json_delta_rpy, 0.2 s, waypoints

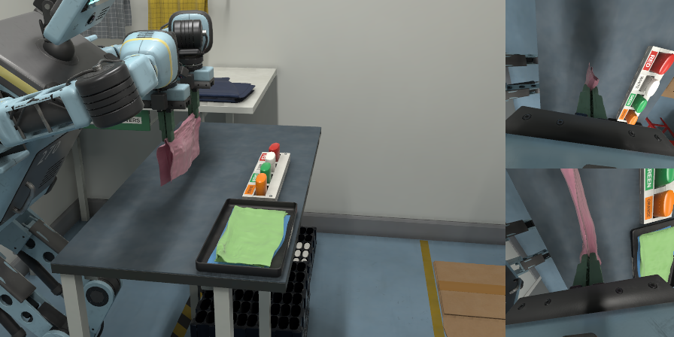R 391 6 168, 2 1 -100, 100 -2 2, 2. L 398 203 164, 1 1 -100, 100 -1 1, 2. Base. Camera 843 -1302 642, -17 91 -38, 98 18 -2

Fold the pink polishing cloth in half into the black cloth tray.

{"right": {"position": {"x": 4.5, "y": -25.4, "z": 0.0}, "rotation": {"roll": -0.1, "pitch": -0.4, "yaw": 0.0}, "grip": 0.00}, "left": {"position": {"x": 4.4, "y": -24.3, "z": -1.0}, "rotation": {"roll": -0.1, "pitch": -0.4, "yaw": 0.0}, "grip": 0.00}, "base": {"forward": 0.0, "left": 0.1, "turn_left": 0.0}}
